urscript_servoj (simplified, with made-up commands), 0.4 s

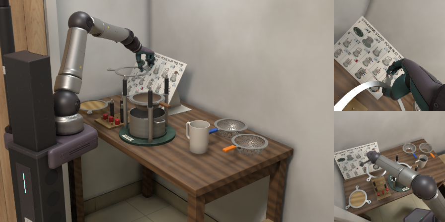R joints -26 39 -19 72 -11 27 30, 736 139 255, 17 -4 -99, 98 -10 17, 43, tips 15 18 124, 24 76 125, 6 76 125, -10 43 56, -22 42 51. Torso joints 609. Base. Camera -1103 -1334 937, 75 55 -36, 59 -81 1
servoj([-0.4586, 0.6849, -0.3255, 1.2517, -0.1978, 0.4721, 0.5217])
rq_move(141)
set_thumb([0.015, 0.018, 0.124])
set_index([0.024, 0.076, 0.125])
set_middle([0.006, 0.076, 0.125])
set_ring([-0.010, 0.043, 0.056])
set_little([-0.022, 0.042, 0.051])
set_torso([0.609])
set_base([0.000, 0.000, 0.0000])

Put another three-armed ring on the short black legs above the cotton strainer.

servoj([-0.3534, 0.5209, -0.3451, 1.3881, -0.1884, 0.4947, 0.4518])
rq_move(181)
set_thumb([0.016, 0.043, 0.118])
set_index([0.022, 0.063, 0.123])
set_middle([0.006, 0.063, 0.121])
set_ring([-0.011, 0.042, 0.056])
set_base([0.000, 0.000, 0.0003])
